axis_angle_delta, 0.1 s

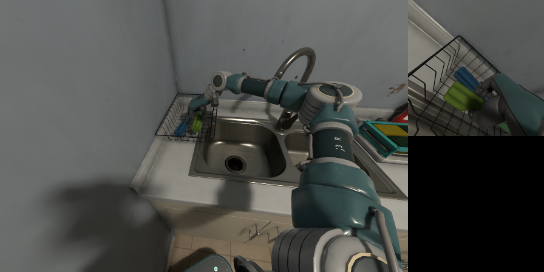R 626 -238 941, 7 -5 -100, 57 82 0, 12, tips 15 32 123, 23 60 125, 6 59 125, -10 43 56, -22 41 51. Base. Head -25 44. Camera 128 -40 1348, 65 -30 -70, -42 -91 0

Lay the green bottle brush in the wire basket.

position: 0.0 0.1 -3.3; rotation: -0.24 -0.93 0.26 0.1; gripper: 0.0; thumb: 0.2 1.8 -0.6; index: -0.1 -0.9 -0.3; middle: 0.0 -0.8 -0.4; ring: -0.1 0.0 0.1; little: 0.1 0.0 0.0
base: 0.0 0.0 0.0
